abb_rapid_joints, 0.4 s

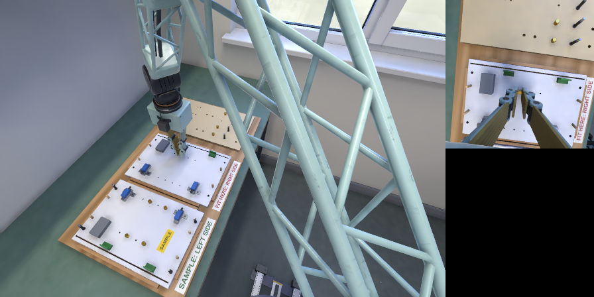R joints -53 44 106 0 30 53, 490 605 67, 0 0 -100, 0 -100 0, 10. Torso joints 126. Camera 51 239 750, 59 24 -78, 38 -93 0
MoveAbsJ [-52.7,44.1,105.6,0.2,30.3,52.5], vmax, fine, tool0;
g_MoveTo 10.2;
Set_torso [125.8];

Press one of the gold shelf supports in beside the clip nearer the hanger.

MoveAbsJ [-52.7,45.1,105.7,0.2,29.1,52.5], vmax, fine, tool0;
g_MoveTo 0.0;
